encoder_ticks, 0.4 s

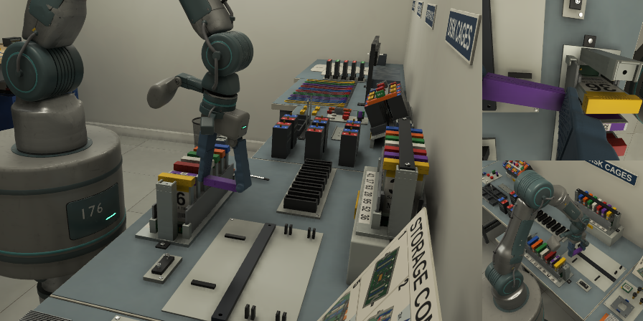R joints -11 23 124 1 43 -85, 414 75 995, -18 -2 -98, -98 -8 18, 75. Torso joints 251. Base. Camera 937 -625 1343, -50 80 -34, 84 54 2
1927,2314,3458,2058,2536,1083,75,251,0,0,2048

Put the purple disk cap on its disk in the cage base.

1851,2199,3623,2062,2498,1052,65,251,0,0,2048
